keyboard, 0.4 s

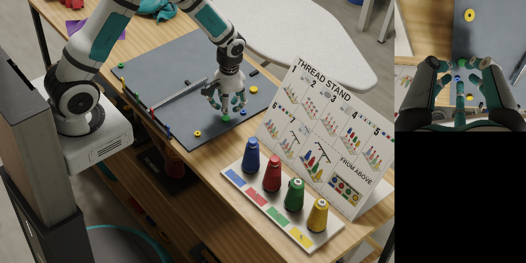R 90 1329 1324, 0 100 -1, 20 1 98, 39, tips 0 -28 146, 27 -8 146, 16 22 146, -16 22 146, -26 -8 147. Base. Camera 2259, 0 74 67, 100 0 0

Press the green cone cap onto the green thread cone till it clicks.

> a3 f19 w5
